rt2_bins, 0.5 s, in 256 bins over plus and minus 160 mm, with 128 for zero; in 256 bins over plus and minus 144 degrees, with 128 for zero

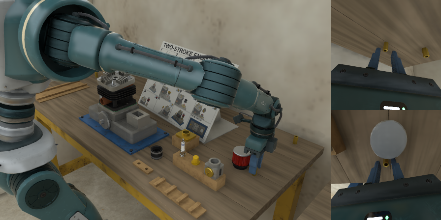R 473 -465 31, -1 0 -100, 99 16 -1, 28. L 614 471 58, 42 21 -88, -46 89 -1, 29. Base. Camera -237 -821 619, 61 65 -46, 73 -69 0

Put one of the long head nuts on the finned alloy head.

0 128 128 127 128 128 128 253 128 128 128 128 128 128 189 128 128 128
